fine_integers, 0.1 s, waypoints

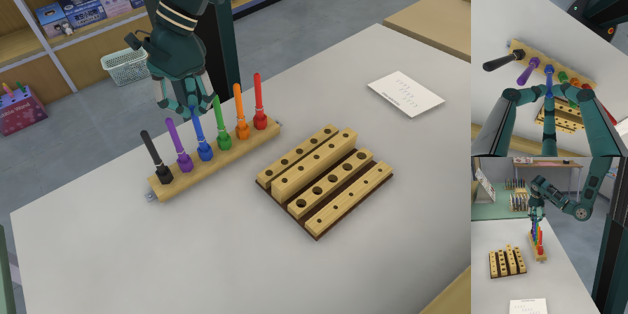R 318 -249 170, 1 0 -100, 9 100 0, 9, tips 0 -13 151, 11 6 151, -10 6 151. Camera 746 -411 546, -56 31 -77, 59 80 -11
31809,-24949,16999,1373,31332,42,850,0,-1301,15132,1088,628,15072,-1047,604,15076

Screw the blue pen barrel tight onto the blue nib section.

31807,-25015,16973,8385,30216,23,0,0,-301,14632,-112,-72,14372,153,-96,14376
